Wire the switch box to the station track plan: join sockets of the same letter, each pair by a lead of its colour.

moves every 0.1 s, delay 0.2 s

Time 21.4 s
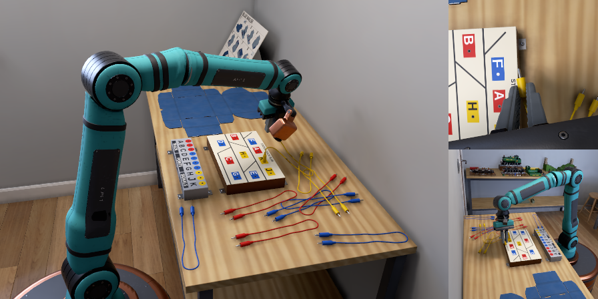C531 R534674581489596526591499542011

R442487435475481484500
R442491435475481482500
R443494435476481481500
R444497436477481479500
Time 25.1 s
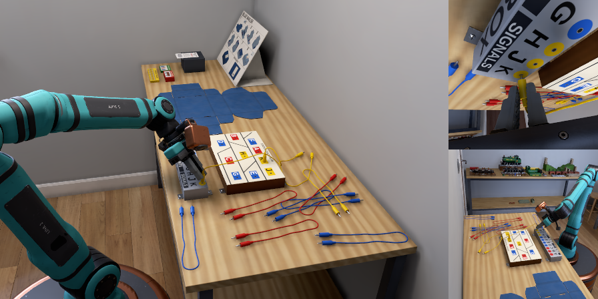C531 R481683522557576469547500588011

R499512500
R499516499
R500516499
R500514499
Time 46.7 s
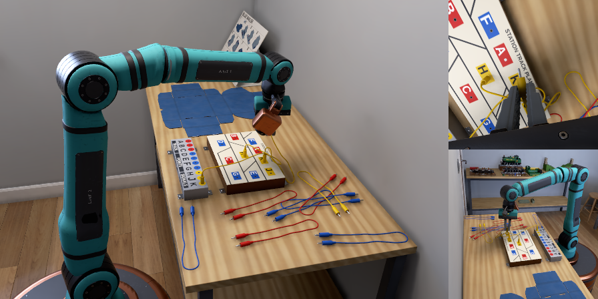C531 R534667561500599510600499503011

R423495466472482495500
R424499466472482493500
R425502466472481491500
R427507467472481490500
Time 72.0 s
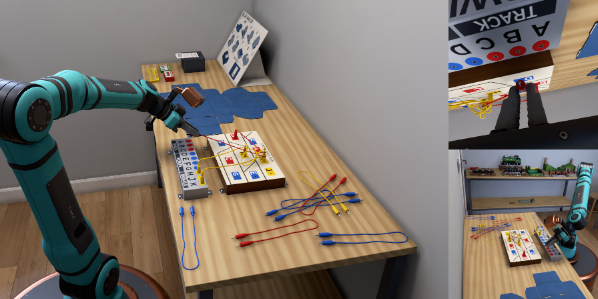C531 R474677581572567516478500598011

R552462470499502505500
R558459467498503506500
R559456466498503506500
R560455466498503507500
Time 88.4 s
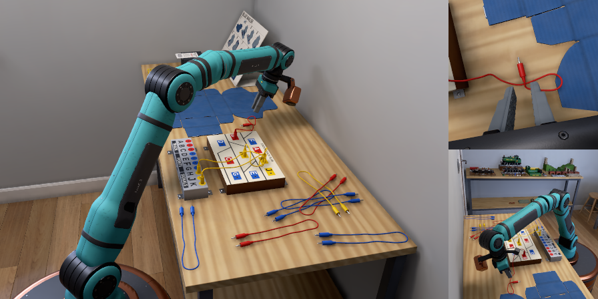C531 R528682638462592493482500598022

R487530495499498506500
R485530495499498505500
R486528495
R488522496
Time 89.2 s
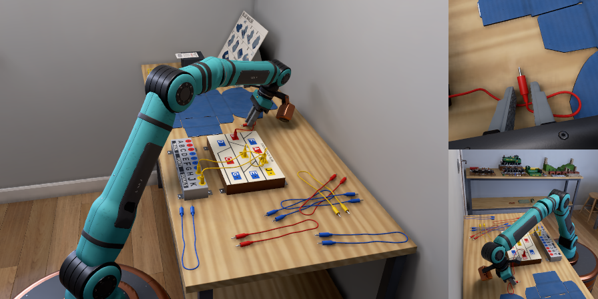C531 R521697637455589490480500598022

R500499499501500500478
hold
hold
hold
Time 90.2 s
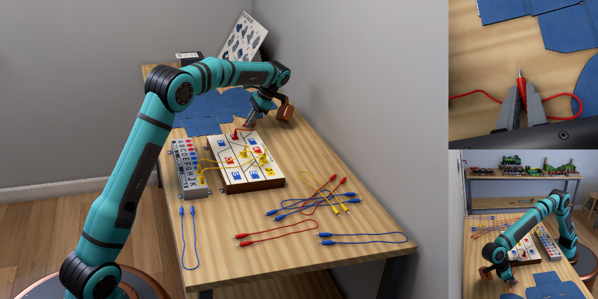C531 R521697636455589491480500598011

R491444482501500496500
R480440471502499491500
R467445460503498485500
R458452453504498480500
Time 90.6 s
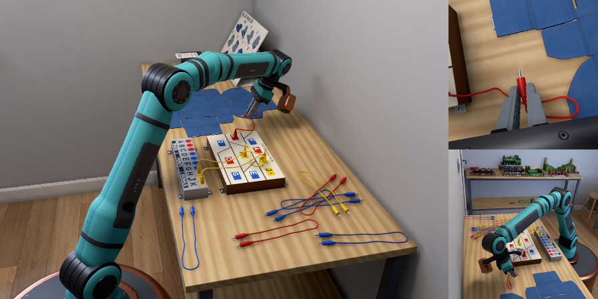C531 R521684634456590491480500598010

R453463449506497476500
R451471448507497474500
R450478447507497473500
R448482446507497472500
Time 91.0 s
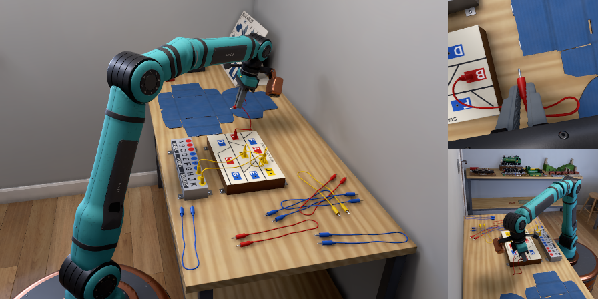C531 R510671622473596494478500598010

R447486446508497471500
R447490445509496470500
R447494445510496470500
R446498445510496469500
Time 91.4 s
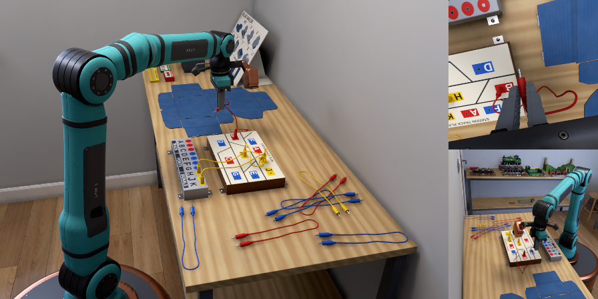C531 R494665606502600500475500597010

R448503447510496468500
R452509451511496468500
R462518461510496472500
R475527473509496478500
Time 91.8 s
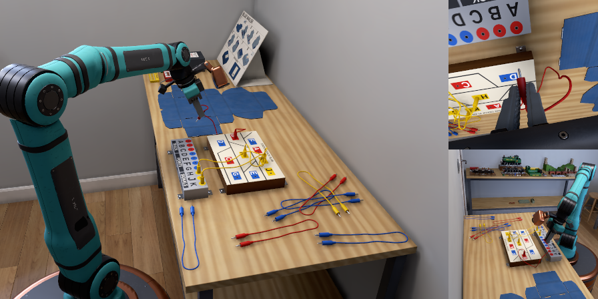C531 R475665588539591511471501596010

R488531487506497485500
R498532497
R503526503
R504517504
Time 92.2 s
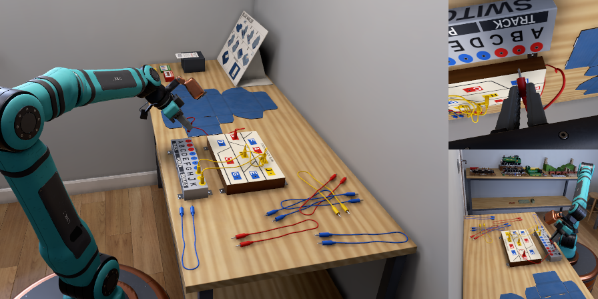C531 R468673580559578520467500595010

R503509502
hold
hold
hold
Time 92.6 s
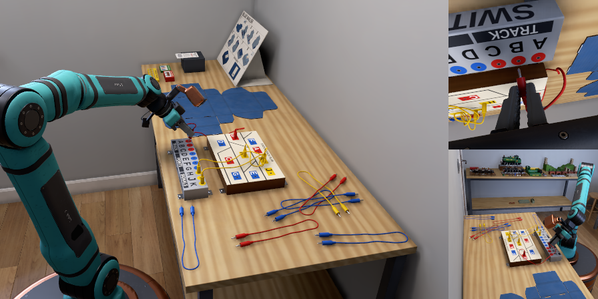C531 R469678581560577521467500594010

R500499500
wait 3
R500505500
R501510500
R502512501
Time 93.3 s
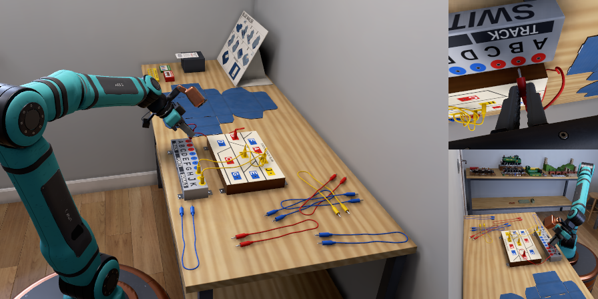C531 R469679581560577521467500594010

R503509501
R503506501
R502504500
R500503500
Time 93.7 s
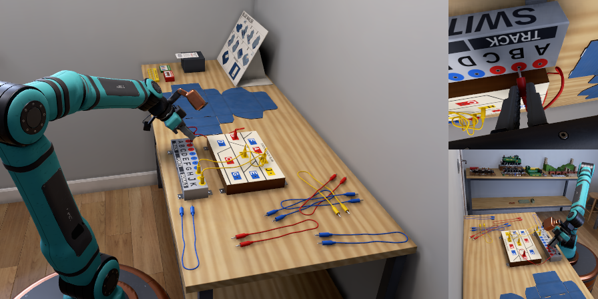C531 R470682582560577521467500594010

R499503499
R497502498
R495502497
R494503497
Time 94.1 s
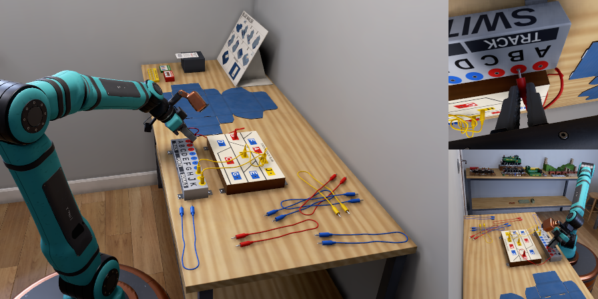C531 R470683582560577521467500594011

R492503496
R493503496
R493503497
R494503497
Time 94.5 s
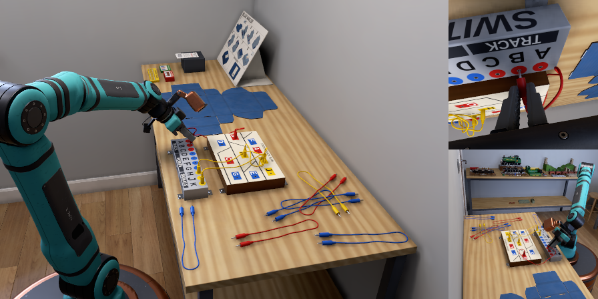C531 R469683582561576522467500594011

R493503497
R494504497
R496504498
R498505499
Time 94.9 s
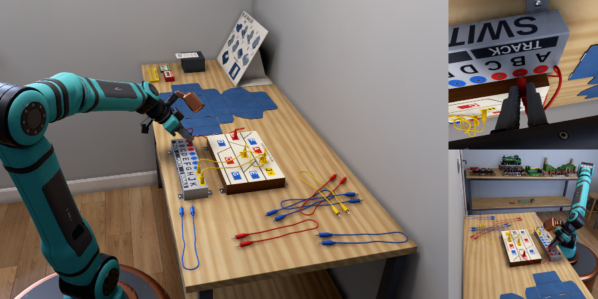C531 R468683581561576522467500594011

R499508499
R499511499
R499514499
R499513499
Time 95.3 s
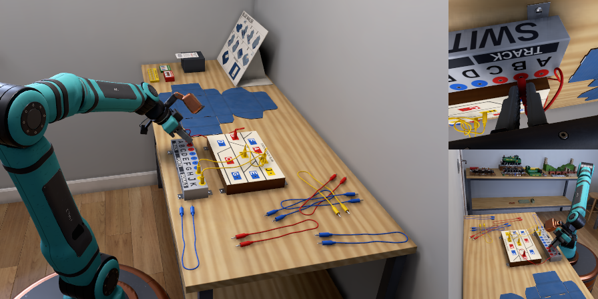C531 R467684581561576522467500594011

R499512499
hold
hold
hold
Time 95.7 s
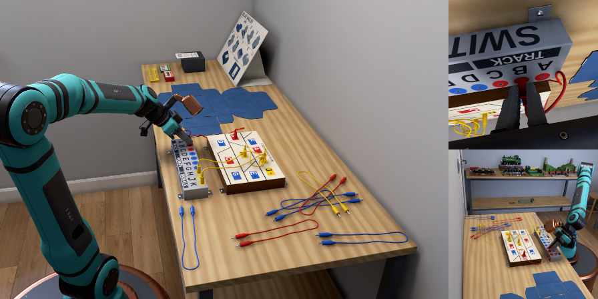C531 R467686581562576522467499594011

R500506499
R500501499498501502510
R499500499498501502508
hold
hold
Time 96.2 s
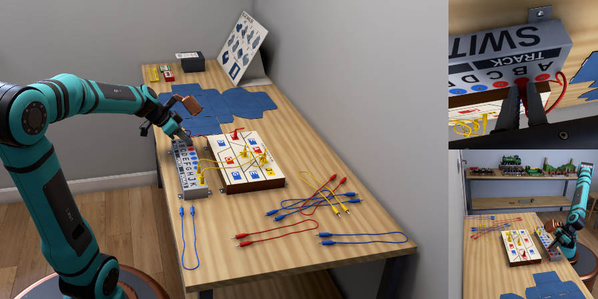C531 R467686581561576521467500594020

R498496499
R495491498
R490485496
R484476493
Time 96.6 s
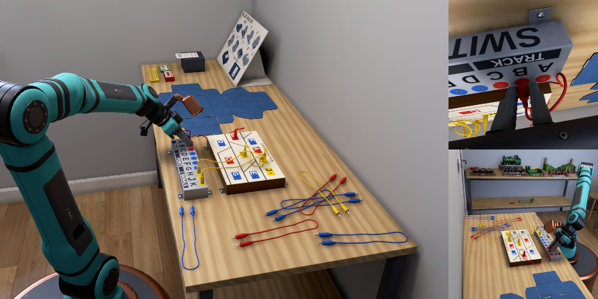C531 R467686581561577520468501595018

R482469491
R489463485
R501461478500499501504
R517466469498499505500
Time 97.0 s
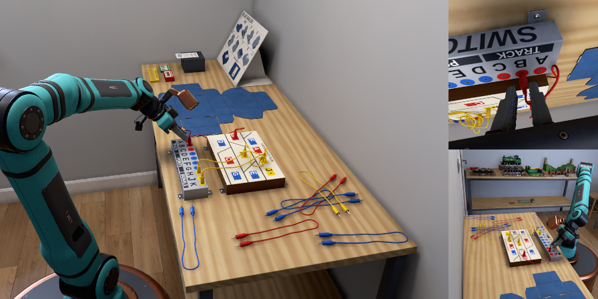C531 R463679579561577520468501595018

R531472461497499509500
R540481457495498513500
R544486456494498515500
R545491457494498516500
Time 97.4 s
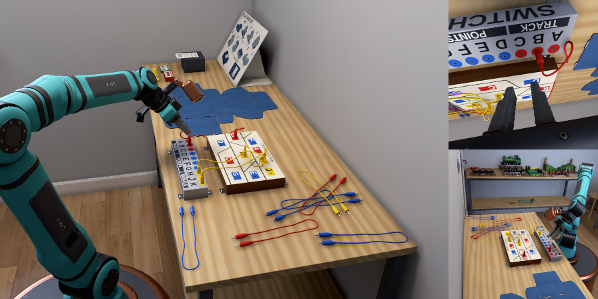C531 R466670572557580520467500594022

R546494457493498517500
R547497457493498517500
R549498455492498518500
R552501453491497519500
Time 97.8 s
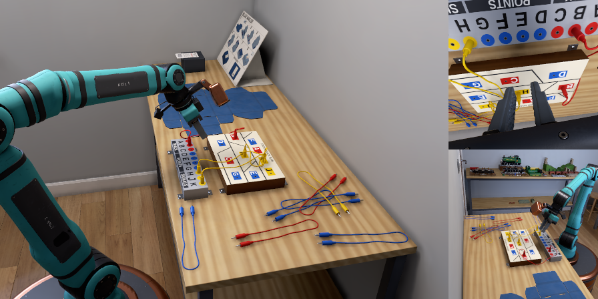C531 R480667558542589516465500593022

R556502450490497521500
R560504446489497523500
R563506443489497524500
R564509441488497525500
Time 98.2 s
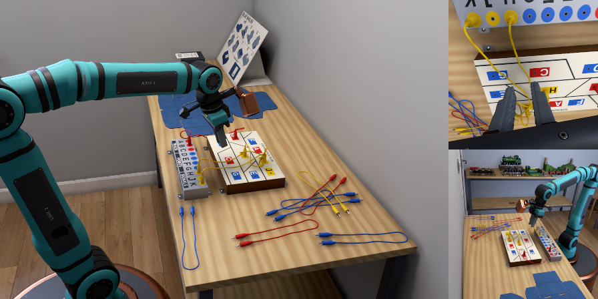C531 R498667542520598508461500592022

R565511440487496526500
R564514441486496527500
R563517442486496527500
R557520446486497525500
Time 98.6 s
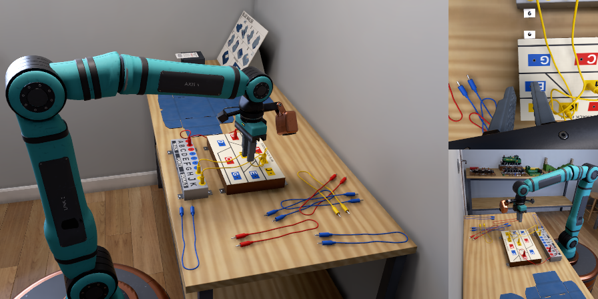C531 R517669524493600497458500591022

R550522451487497522500
R537523460489498517500
R525523470492498512500
R513519480
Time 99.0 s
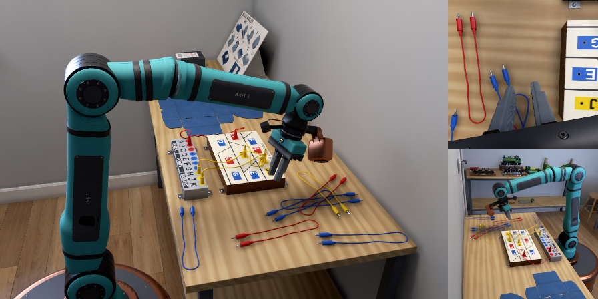C531 R533675509470594486455499589022

R506513489
hold
hold
R499500500
